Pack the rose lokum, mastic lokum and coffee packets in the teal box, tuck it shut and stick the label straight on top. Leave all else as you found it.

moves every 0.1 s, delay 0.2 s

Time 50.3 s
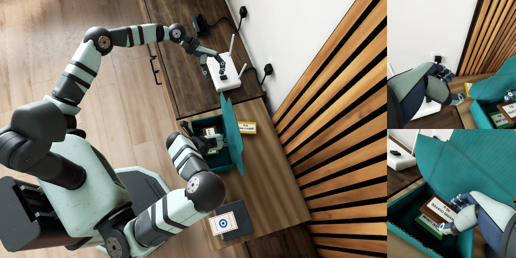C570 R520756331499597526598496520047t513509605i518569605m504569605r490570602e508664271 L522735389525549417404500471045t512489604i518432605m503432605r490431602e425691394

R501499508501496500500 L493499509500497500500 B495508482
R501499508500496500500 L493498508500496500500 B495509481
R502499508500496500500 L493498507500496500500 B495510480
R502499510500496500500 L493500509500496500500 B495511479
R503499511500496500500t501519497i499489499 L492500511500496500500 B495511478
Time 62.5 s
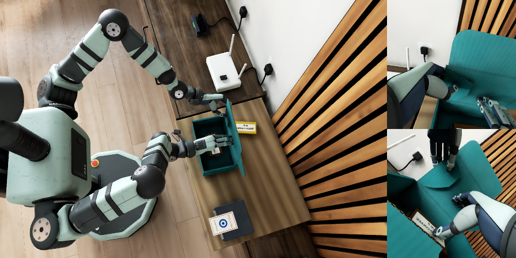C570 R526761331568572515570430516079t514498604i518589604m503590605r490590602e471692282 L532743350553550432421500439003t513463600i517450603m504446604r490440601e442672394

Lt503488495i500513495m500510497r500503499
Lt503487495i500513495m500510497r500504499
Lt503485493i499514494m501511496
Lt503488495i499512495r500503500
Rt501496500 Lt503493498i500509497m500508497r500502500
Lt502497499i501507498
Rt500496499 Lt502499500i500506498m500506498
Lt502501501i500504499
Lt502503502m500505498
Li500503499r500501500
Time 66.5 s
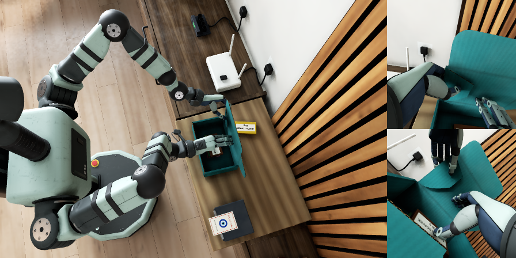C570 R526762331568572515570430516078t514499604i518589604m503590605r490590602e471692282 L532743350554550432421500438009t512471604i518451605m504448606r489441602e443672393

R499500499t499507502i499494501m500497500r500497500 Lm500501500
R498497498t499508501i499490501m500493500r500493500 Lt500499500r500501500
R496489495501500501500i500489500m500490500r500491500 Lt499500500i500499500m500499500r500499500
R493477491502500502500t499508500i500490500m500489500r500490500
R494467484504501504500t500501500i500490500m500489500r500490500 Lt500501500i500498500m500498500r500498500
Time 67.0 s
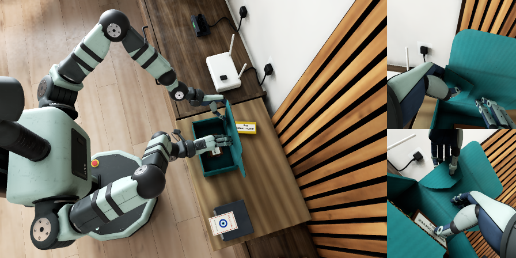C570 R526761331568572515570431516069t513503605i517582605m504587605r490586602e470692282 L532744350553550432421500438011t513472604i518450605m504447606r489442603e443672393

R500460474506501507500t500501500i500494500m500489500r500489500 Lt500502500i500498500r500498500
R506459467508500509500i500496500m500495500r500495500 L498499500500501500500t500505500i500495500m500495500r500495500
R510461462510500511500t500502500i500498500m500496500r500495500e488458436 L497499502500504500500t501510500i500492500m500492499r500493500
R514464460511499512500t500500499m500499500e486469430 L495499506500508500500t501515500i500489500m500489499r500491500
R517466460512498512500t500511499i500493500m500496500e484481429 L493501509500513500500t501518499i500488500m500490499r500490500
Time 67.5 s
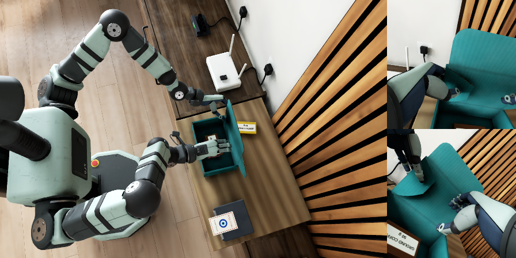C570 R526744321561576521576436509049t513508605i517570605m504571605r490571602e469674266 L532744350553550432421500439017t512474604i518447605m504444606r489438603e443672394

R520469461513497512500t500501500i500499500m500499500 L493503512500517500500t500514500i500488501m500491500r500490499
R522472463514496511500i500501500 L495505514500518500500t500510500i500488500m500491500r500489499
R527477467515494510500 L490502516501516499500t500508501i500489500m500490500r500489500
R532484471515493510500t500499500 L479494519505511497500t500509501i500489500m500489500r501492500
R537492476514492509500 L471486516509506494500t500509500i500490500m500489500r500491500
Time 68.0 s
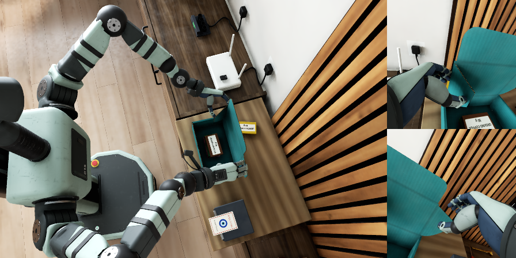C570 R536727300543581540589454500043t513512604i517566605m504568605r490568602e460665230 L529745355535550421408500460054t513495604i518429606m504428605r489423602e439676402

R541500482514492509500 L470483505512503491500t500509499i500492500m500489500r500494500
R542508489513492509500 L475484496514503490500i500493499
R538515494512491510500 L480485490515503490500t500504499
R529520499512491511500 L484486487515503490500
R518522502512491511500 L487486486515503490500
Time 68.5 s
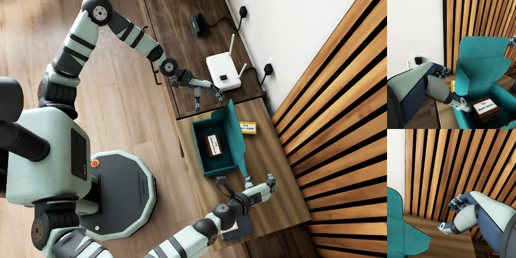C570 R556725290521573565595470502045t513511605i517568605m504568605r490568602e464678221 L516739360532560427405517473081t513509604i518413605m504412605r489410602e429670407

R508524506511491511500 L489487485515502489500
R500526509510492512500 L491489485515502489500
R494529514509492512500 L494493485515501489500
R488531521509493511500 L497496485515500489500
R487527523507495508500 L500502484515500490500
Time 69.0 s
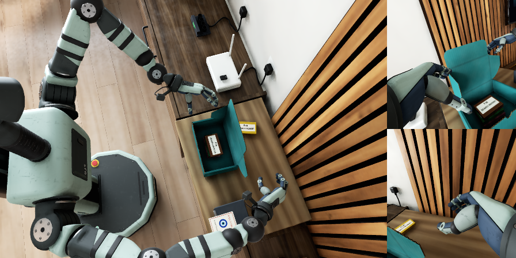C570 R565737292494560580598490515045t513511605i517568605m504568605r490568602e475698230 L510733353542571444410541485081t513511603i518412605m504411605r489410602e425662402

R490518519 L504508482516500490500
R493508512501499501500 L507515479516499490500
R496503505 L511522475516499490500
R498500501 L516529473515499491500
L520535474514499491500
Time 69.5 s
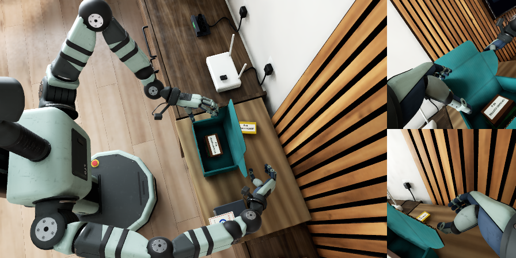C570 R560748302481550585598500522045t513511605i517568605m504568605r490568602e477708236 L512736345557575466420560499081t513511603i518412605m504411605r489410602e434661393

L520537478512499492500
L517535485508499495500
L513528492504499497500
L509521497
L505513500501500499500
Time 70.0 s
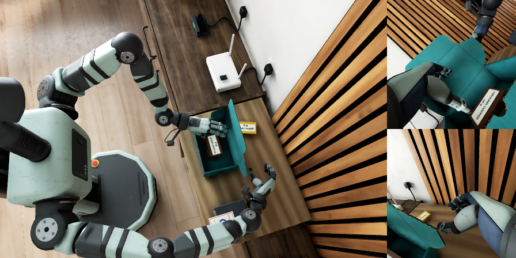C570 R560749302481550585598500522045t513511605i517568605m504568605r490568602e477708236 L523754333568572484429569513081t513511603i518412605m504411605r489410602e454676376

L502508502
L501504501501500500500
hold
hold
hold
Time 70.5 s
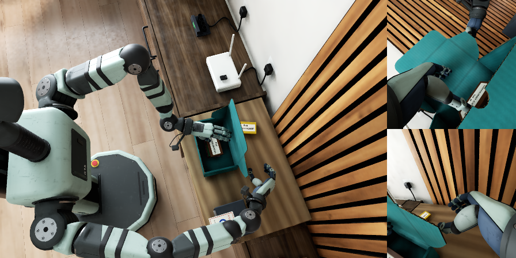C570 R559748302481550585598500522045t513511605i517568605m504568605r490568602e477708236 L526760332569571486430570514081t513510603i518412605m504411605r489410602e457683372

hold
R499500501
R499500502 Lt500502499
hold
hold
Lt501502499
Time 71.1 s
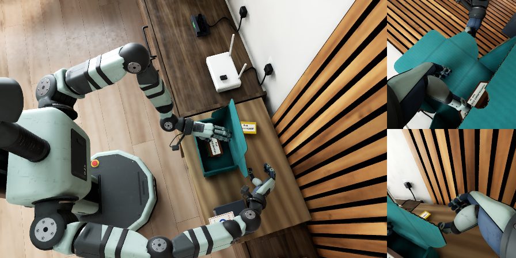C570 R560749303481550585598500522045t513511605i517568605m504568605r490568602e477709236 L526760332568572486430570514081t513510604i518412605m504411605r489410602e457683373

hold
Lt502503500
R496500499 L500503501t500503500
R492501496 Lt500503499
R487501493
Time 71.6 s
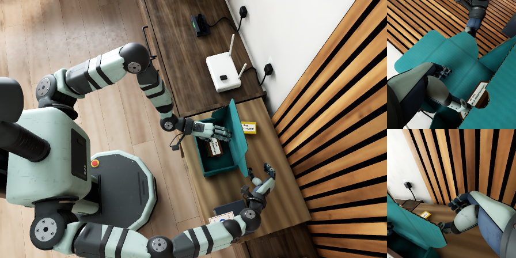C570 R560749303481550585598500522045t513511605i517568605m504568605r490568602e477709236 L526760332568572486430570514081t513510603i518412605m504411605r489410602e457683373

R483500492
R479500495
R477500499t500499500 Lt499504498
R477499504
R478498508 Lt500504498
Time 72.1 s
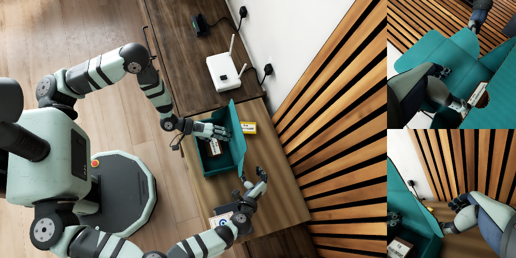C570 R551749300481550585598500522043t513512604i517568605m504568605r490568602e474704227 L526760332568572486430570514081t513510603i518412605m504411605r489410602e457682373

R480496513500501500500t500497500 Lt501503499r500499499
R484493516500503500500t500496500e497494495 Lt500502499
R488491517500507500500 Lt501502499
R491491516500513500500 Lt499502499
R493491516500517500500t501498500 Lt502502499r500499500
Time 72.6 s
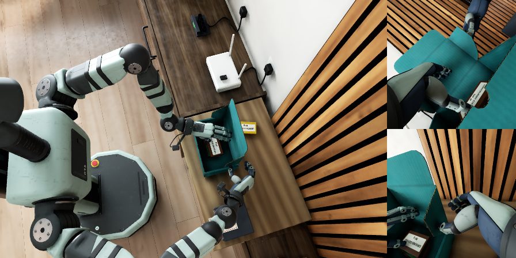C570 R542747305484550585598500519045t512511604i517568605m504568605r490568602e471698221 L526761332569571486430570514081t513509603i518412605m504411605r490410602e457683373

R495491516500518500500 Lt501502499
R498494516500517500500 Lt499502499r500500501
R501497515500517500500t501500500 Lt503503499
R502498512500514500500t501501500 Lt503503499
R501498508500509500500 Lt499503499
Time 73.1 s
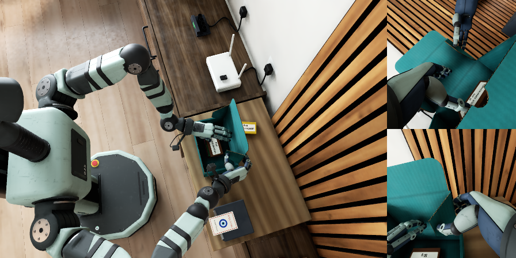C570 R540744313510550586599500488047t512508604i517568605m504568605r490568602e471693222 L526761332569571486430570514081t513509602i518412605m504411605r490409602e457683372

Rt502502501 Lt502503499
hold
R500500500
Rt501501500 Lt501503499
R499500501500501500500t501501500 Lt500503499
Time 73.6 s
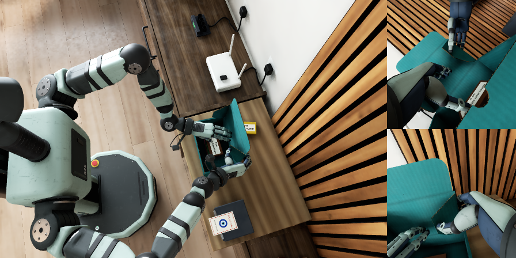C570 R541743316519550584597500478046t513510605i517568605m504568605r490568602e472691227 L526761332569571486430570514081t514509602i518412605m504411605r490409602e457683372

Lt499503499
R500499501500500500500t500503499i500497500m500497500r500497500 Lt500495503i500503501m500503500r500504500
R500500502t499506499i500493500m500494500r500493500 Lt499492503i500507501m500507500r500507500
R501500503t499509500i500490500m500491500r500491500 L498500501t499493501i500509500m500509500r500509500
R501501505t500510500i500489500m500489500r500495500 L497495500500499501500i500507499m500505500r500509500
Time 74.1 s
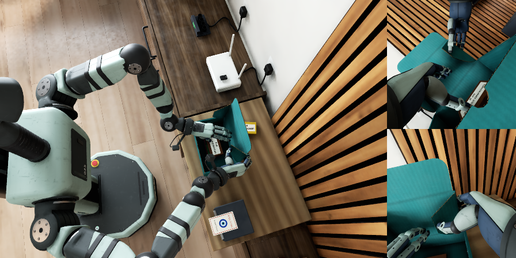C570 R541743316520550584597500477042t513512605i517566605m504567605r490567602e472691227 L526761332569572486430570514081t513507604i518414605m504412605r490412603e457683372

R500500505t500498500i500495500m500489500r500503500 L493485498500498503500t500498499i500501498m500505500r500504500
R499499504i500499500m500495500 L488475497500498505500t500497500i500499499m500504500r500503500
Rt500501500i500499500m500501500r500499500 L485468496500498506500t500496500i500502500m500501500
Rt502519496i500491498m500499499r500498500 L485465495501497506500t500498500i500502500m500502500
R499499501t503532490i500484495m500493497r500496499 L486464494501497507500e485489518
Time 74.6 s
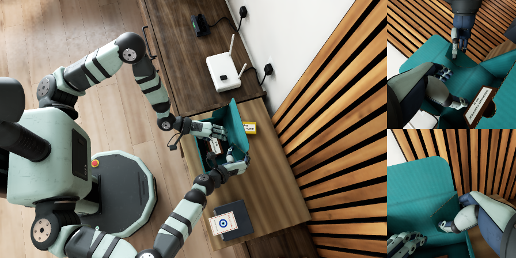C570 R542744318520550584597500477028t512514604i517556605m504554606r490565602e473691229 L523754331565575488426566513065t512499604i518422605m504422605r490422603e454679379

Rt503525492r500496499 L486461492501496508500e488479499
Rt501510497i499490496m500494498 L486457491502495509500e488472486
Rt501510497i499488495m500493498 L485455490502495509500
R498499499500500499500r500498500 L484456490502495509500
R496501500501500496500m500493498 L485459491502495508500
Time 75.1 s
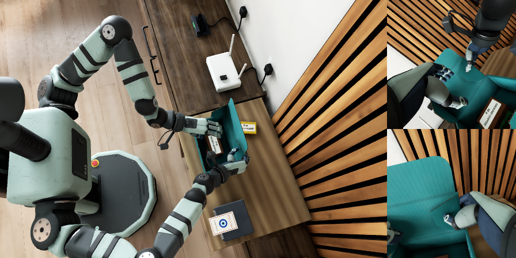C570 R542744318520550584597500477004t513533601i517547603m503551604r490559601e473691229 L515734327554584493417554509062t512498604i518424605m504423605r490423603e445669386

R493503500502500492500t501508497i499490497 L487464492501496507500
R490504499503500487500t501505499i499493498m500495498 L490475494501497506500
R487505498503500484500i500495499 L494485496501498504500
R486506498504500482500t500504499i500496498 L497492498
R486507498504500482500t499502500i500497499m501497499
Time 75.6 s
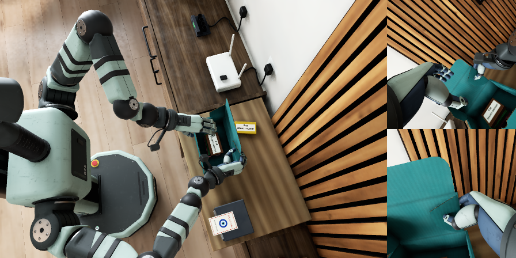C570 R539744318526543586596487477004t513532602i517546604m503550604r490557601e473694227 L508716323543590498410543504062t512498604i518424605m504423605r490423603e436655378

R487508498505498488500t499499500i500499499m501498499
R488508499505495495500t499497501i500499500r500501501
R489508499505493497500t499497501i500500501m500499499 L499500501
R489507498505493497500i500498499
R489507498504493498500t500499500i500498499m500500501r500499500
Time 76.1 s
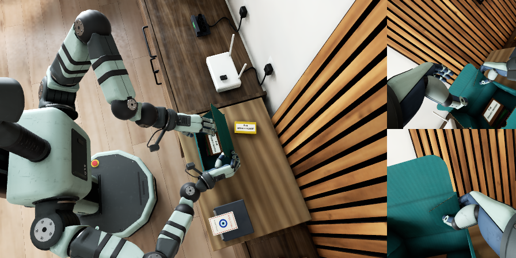C570 R534746316530530590593469479007t512529603i518547604m504550604r490558602e474704226 L508715322542591498409542504062t512498604i518424605m504423605r490423603e435654377

R490506498503492500500t501500500m500499501 L500500501
R491506499502491503500 L503506501
R492506499501491504500 L507513502
R495505499500493504500i500499500 L512521503
R497503500499496503500 L516525504e519519502
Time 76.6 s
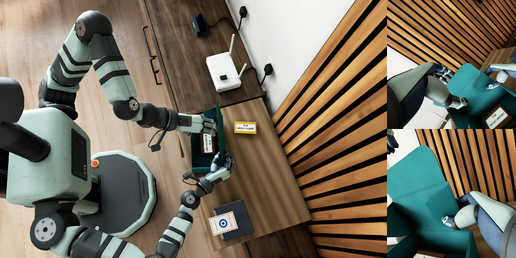C570 R528750316517524596595471491008t513527604i518548605m504548605r490557602e474708225 L509717323542591498409542504062t512498604i518424605m504423605r490423603e435654377

R497501501t499500500i500499500m500501500 L513523504
R497500501500499500500t499499500 L508515503
L503507502
Rt500499500
Ri499498499
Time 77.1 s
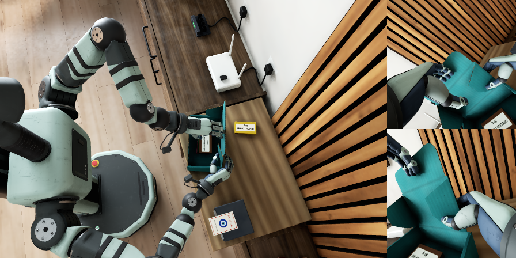C570 R527751315511525596596474496011t512526604i518550606m504549605r490557602e473707224 L516728324542591498409542504062t512498604i518424605m504424605r490423603e442661377

Rt500501500i499497499 Lm499499500
Rt500502500i500496499m500499500
Rt500503500i500495499r500499500
hold
Ri500497499 L499500502m500498500
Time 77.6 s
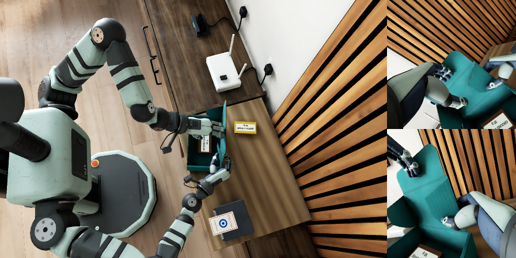C570 R527751315510525596596474496011t513526604i518550606m504549605r490557602e473707224 L516728324542591498409542504062t512498604i518424605m503424605r490423603e443662377

Rt500501500
hold
Rt500500499i500498499m500501500
hold
R500499501t500499500 L497501501
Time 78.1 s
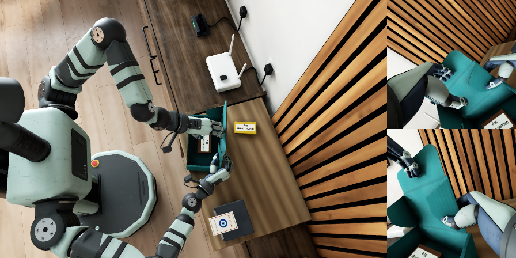C570 R527751315510525596596474496010t513526604i518549605m504548605r490556602e473707224 L516728325542591498409542504062t512498604i518424605m503423605r490423603e443662378

R501497501500499500500 L494503501
R503496500500498500500t500503500i499496499m500499500r500499500 L489509502m501500500
R506497500500496500500 L484516503m500501500
R510499501500494500500i500498500 L484522503m500501500
R513500501500492500500t500504499 L488526503
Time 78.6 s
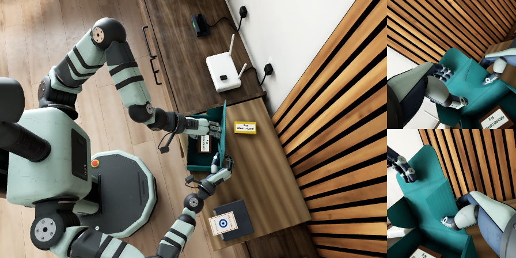C570 R528750315508525597597474498010t513525604i518547605m504549605r490556602e473707224 L513731325542591498409542504063t512498604i518424605m503422605r490423603e443662378

R515500501499491500500t500502499 L492528503
R516499502499491500500t500501500 L494529504
R516499503500491500500 L494528503e514518499
R515499503500491500500 L494527503
R513499502500492500500 L495521503
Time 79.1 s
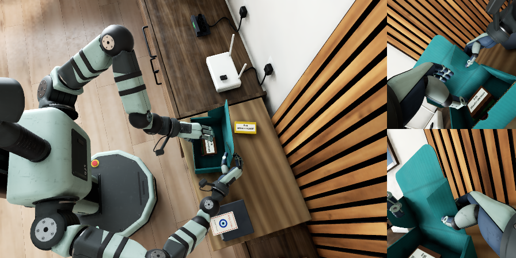C570 R536751316493525597596474514008t513527604i518547605m504548605r490555602e475709228 L508746327542591498409542504062t512498604i518424605m503423605r490423603e447667376

R510500502500494500500i499500500 L496514502
R505501501500496500500 L497507501
R501500501t500501500
L498500500
Ri501500500
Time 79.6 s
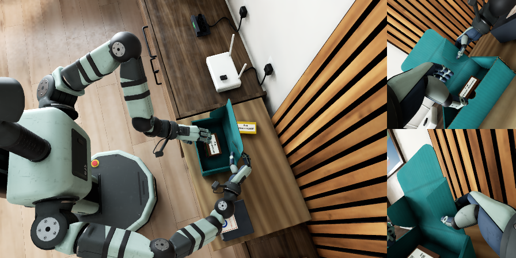C570 R542751317482525595593474525009t513526604i517547605m504548605r490555602e476715234 L507754328542591498409542504062t512498604i518424605m503423605r490423603e452673375

hold
Rt500500499 L499503500
L500508501
L501517501
L501526501
R499499500 L502530502500501500500
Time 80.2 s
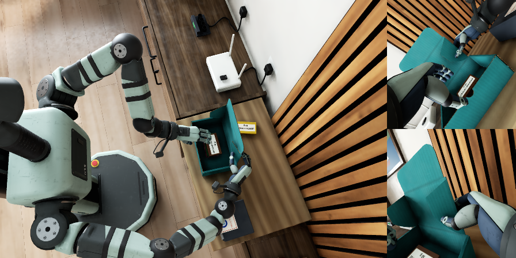C570 R542751317482525595593474525009t513526604i518547605m504548605r490555602e476716235 L507757328542591498409542504062t512498604i518424605m503423605r490423603e453674375

L503529502
L502525502
L500519500
L499512500
L499507500
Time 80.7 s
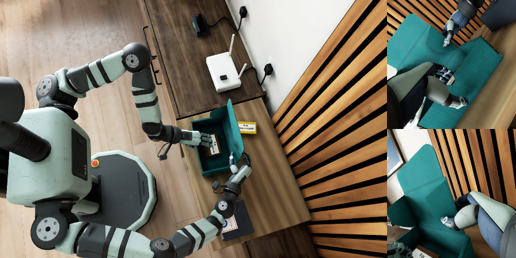C570 R542751317482525595593474524010t513525604i518547605m504548605r490555602e477715235 L509772329542591498409542504062t512498604i518424605m503423605r490423603e457684374

L498504500
Rt500501500 L498504500
hold
Lm500503501
Li500500501
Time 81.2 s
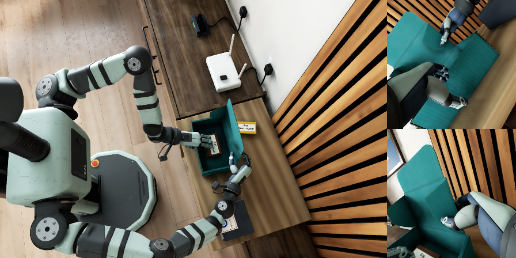C570 R542751317482525595593474524010t513525604i518548605m504548605r490555602e476716235 L509774328543590498410543504063t512498604i518423605m503421605r490423603e459686373

Ri500501500m500501500 Lm501503501
Rt500498500i500505500m500505500r500502500 Lm501504501
Rt500496500i500509500m500509500r500503500 Li500501500
Rt500495500i500509500m500509500r500503500
Lm501505501
Rt499498500 Li500501500
R499499501499501500500
R499497501498504502500 Li500501500
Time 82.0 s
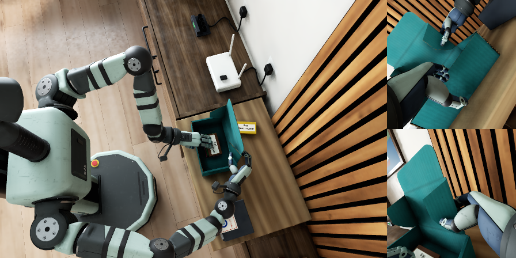C570 R542751317482525595593474524025t513520604i518557605m504558605r490559602e476716235 L509774328544590498410544504063t512498604i518423606m503422605r490423603e459686373

R499495501496508504500
R498493501494512506500 Li500501500m500505501
R497491502493514507500
R497491502493515507500t501501500
R498492502492515508500t501502500 Lm501505500
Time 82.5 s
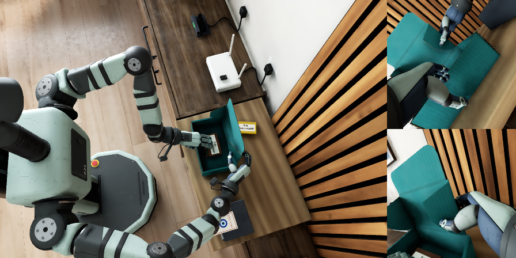C570 R541750317491529595597481516027t512518604i518558605m504559605r490559602e476707232 L509773328544590498410544504063t512498604i518423605m503422605r490423603e459686373

R498491503492515508500 Lm501506500
R497490504492515507500
R497492503492515507500
R498493502493513506500
R499494502496509504500t501502500
